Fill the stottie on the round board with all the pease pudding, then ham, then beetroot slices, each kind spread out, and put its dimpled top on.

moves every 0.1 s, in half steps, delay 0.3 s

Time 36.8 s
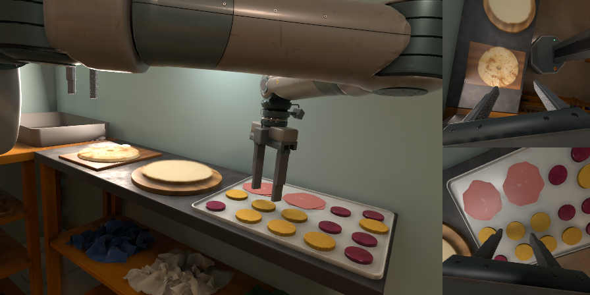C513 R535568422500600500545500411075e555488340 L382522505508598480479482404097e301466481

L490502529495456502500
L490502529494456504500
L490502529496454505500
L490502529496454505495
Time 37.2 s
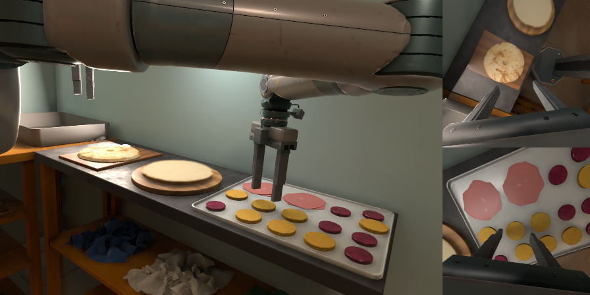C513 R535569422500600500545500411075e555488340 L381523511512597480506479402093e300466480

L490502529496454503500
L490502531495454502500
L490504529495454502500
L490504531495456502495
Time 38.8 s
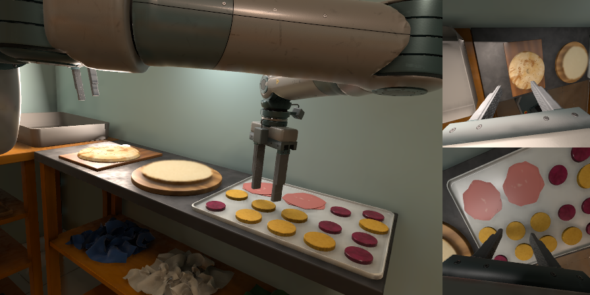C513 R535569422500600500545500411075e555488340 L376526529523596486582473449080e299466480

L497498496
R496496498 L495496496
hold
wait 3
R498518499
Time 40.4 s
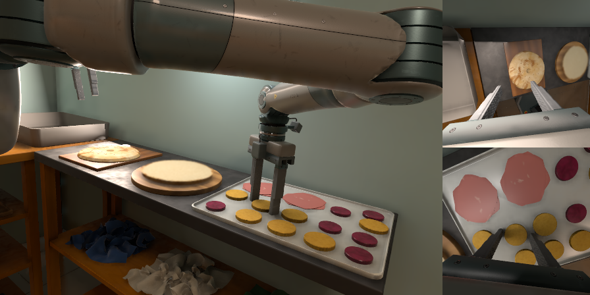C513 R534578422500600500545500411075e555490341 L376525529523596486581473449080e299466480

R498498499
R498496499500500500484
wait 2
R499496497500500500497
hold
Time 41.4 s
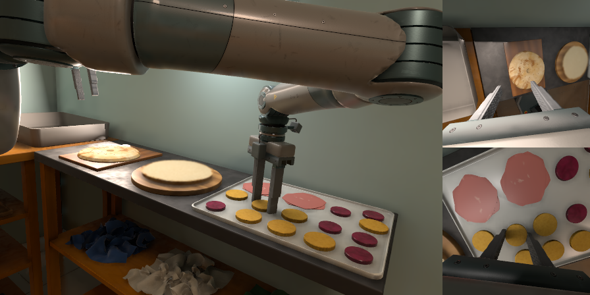C513 R534577422500600500545500411057e555491341 L376525529523596486581473449080e299466480

R498460499
R498460499
R497472496
hold
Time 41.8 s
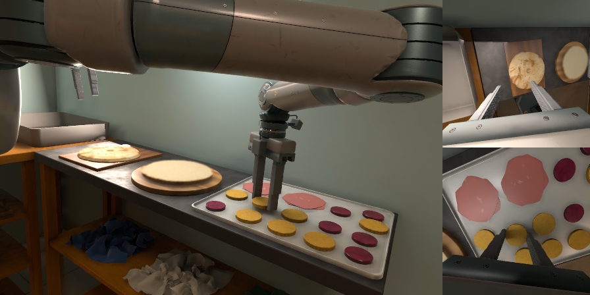C513 R534574422500600500545500411057e555490341 L376525529523596486581473449080e299466480

hold
hold
R477492515
R453484533500498500500
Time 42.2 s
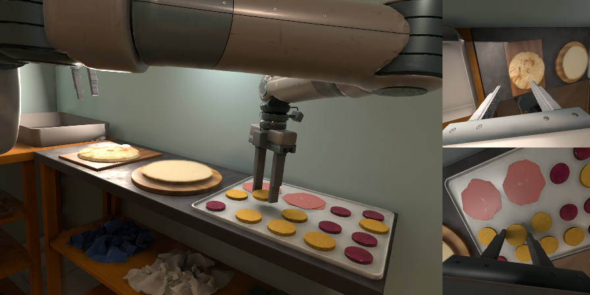C513 R534570421500600500545500411057e555488340 L376525529523596486581473449080e299466480

R423474554500496500500 L498500499
R403468566500494500500
R391466574e485488617
R387470576500494500500e479486625
R387476576e471488628
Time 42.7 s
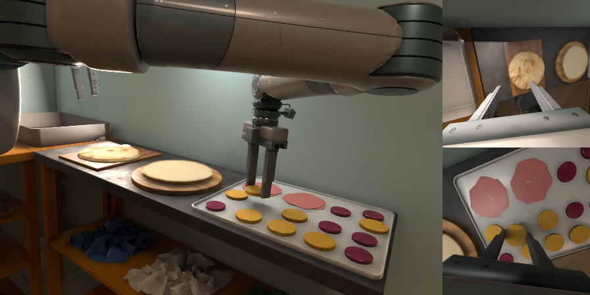C513 R530569425500600500546500411057e555488346 L376525529523596486581473449080e299466480

R385486577500494500500e464494629
R385490577
R385496577502494501500
R386498578502494501500
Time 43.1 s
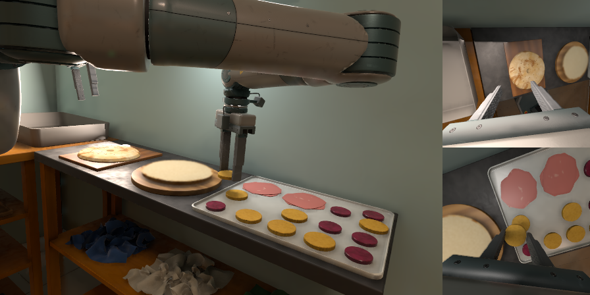C513 R510564439500600499549500413057e552486366 L376526529523596486581473449080e299466480

R387500576502494501500
R394508571e432504614
R408518562502496501500
R438532541
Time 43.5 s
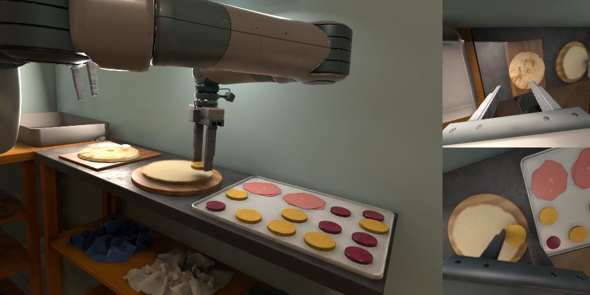C513 R490563453500600500552500414057e544486388 L376526529523596486581473449080e299466480

R469538518
R492530503
R501516498502500501509
hold
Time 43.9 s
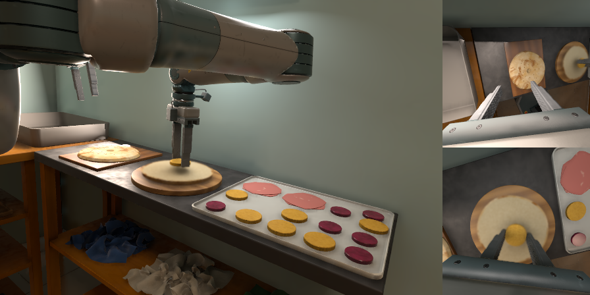C513 R474566464500600500554500416057e534487405 L376526529523596486581473449080e299466480

R501500498500500500500
hold
hold
hold
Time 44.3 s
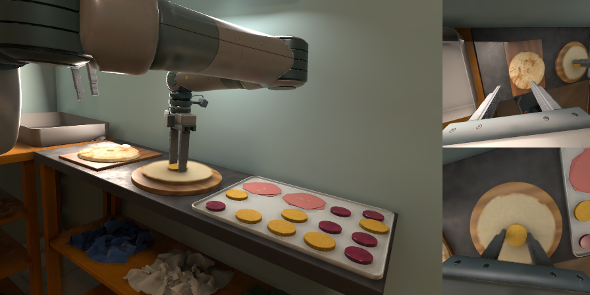C513 R473570465500600500554500416057e533489406 L376526529523596486581473449080e299466480

hold
hold
hold
hold
R502498496
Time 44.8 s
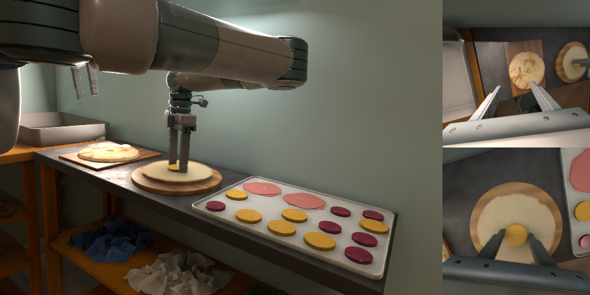C513 R473570465500600500554500416066e533489406 L376526529523596486581473449080e299466480

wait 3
R504476495
R511456492500502500500
R536452475500514500500
R563466457500526500504
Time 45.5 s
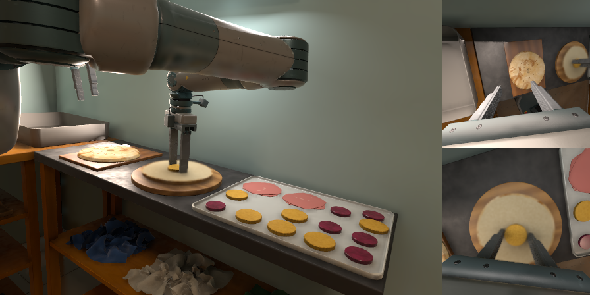C513 R473570465500600500554500416066e533489406 L376526529523596486581473449080e299466480

R588484443500538500500
R599494437500542500505
R603498434500544500500
R603500434500542500500e548498401
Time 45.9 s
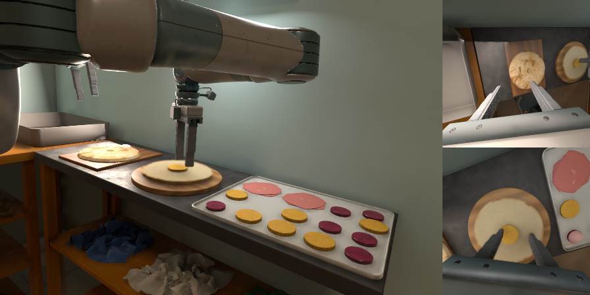C513 R480563461500600500546500411070e537486401 L375526529523596485581473449080e299466480

R600502435500542500500e543496403
R597506438498542499500
R591516442498540499500 L499498497
R584528445498536499500
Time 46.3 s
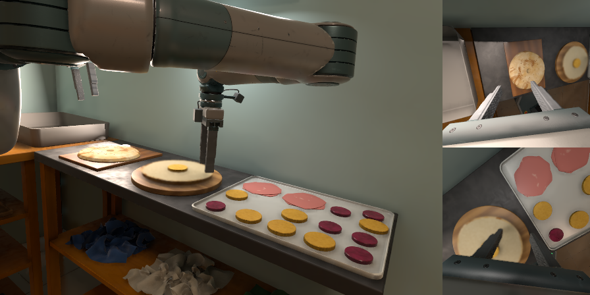C513 R497563450500600500522500402075e546486383 L376526529523596486581473449080e299466480

R568538455500526500500
R552538465500520500500
R530526479
hold
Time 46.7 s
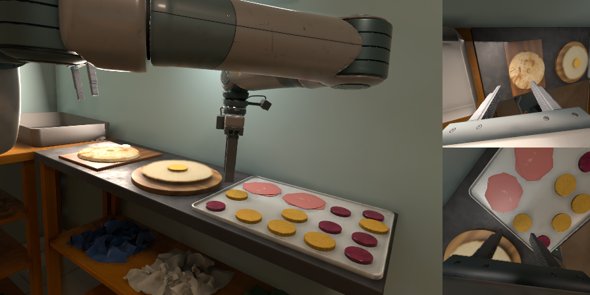C513 R513566440500600500499500400075e552487367 L376526529523596486581473449080e299466480

hold
R498498499
hold
hold
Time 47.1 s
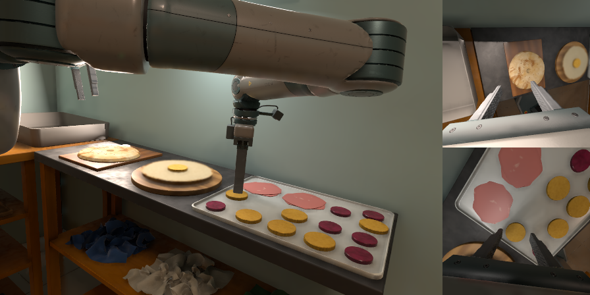C513 R518571437499600500492500400075e553489360 L376525529523596486581473449080e299466480

hold
hold
R496498500
hold
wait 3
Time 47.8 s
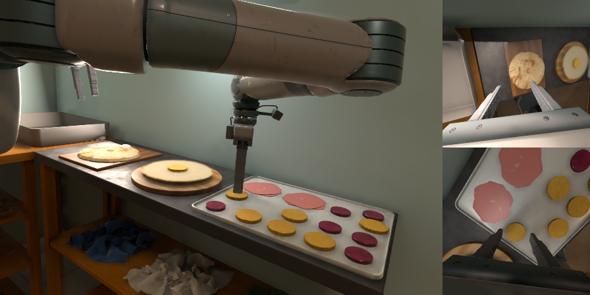C513 R518571437500600500492500400075e553489360 L376525529523596486581473449080e299466480

R503512499
R505526498
R504534497
R501532498
R498520499
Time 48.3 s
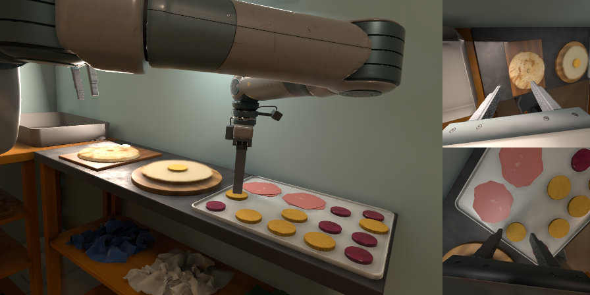C513 R518572437500600500492500400075e553489361 L376525529523596486581473449080e299466480

hold
R499502497
hold
R499498497500500500483
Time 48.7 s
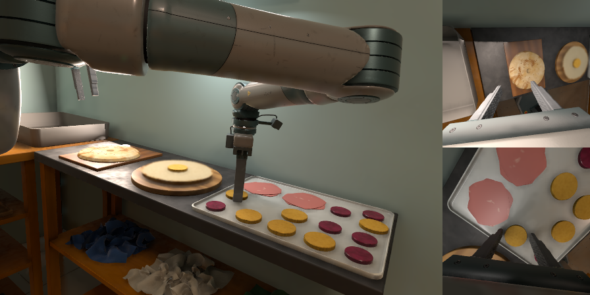C513 R519577437500600500492500400075e553492361 L376526529523596486581473449080e299466480

hold
hold
hold
R498490499
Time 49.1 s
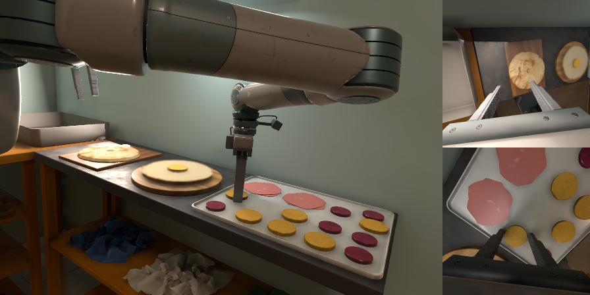C513 R519577437500600500492500400059e553492361 L376525529523596486581473449080e299466480

R498476499
R500464500
R501458498
R501466498
R499480497
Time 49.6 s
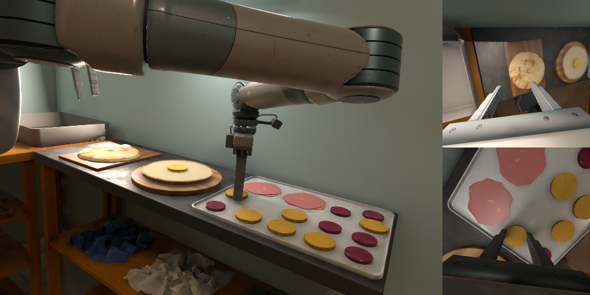C513 R519576437499600500492500400059e553491361 L376526529523596486581473449080e299466480

hold
R498496499
hold
hold
